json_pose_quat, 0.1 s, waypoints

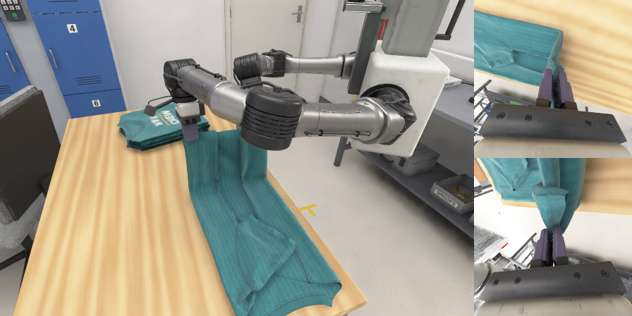R 382 202 217, -31 39 -87, 53 -69 -50, 5. L 550 335 218, -12 15 -98, 60 -78 -19, 8. Base. Camera 228 943 622, 23 -78 -58, -96 -29 0
{"right": {"position": [0.382, 0.202, 0.217], "rotation": [0.244, -0.914, -0.312, 0.085], "gripper": 0.005}, "left": {"position": [0.550, 0.335, 0.218], "rotation": [0.092, -0.943, -0.319, 0.033], "gripper": 0.008}, "base": [0.000, 0.000, 0.000]}

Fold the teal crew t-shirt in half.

{"right": {"position": [0.375, 0.211, 0.225], "rotation": [0.249, -0.913, -0.312, 0.086], "gripper": 0.000}, "left": {"position": [0.544, 0.343, 0.226], "rotation": [0.091, -0.944, -0.316, 0.033], "gripper": 0.006}}
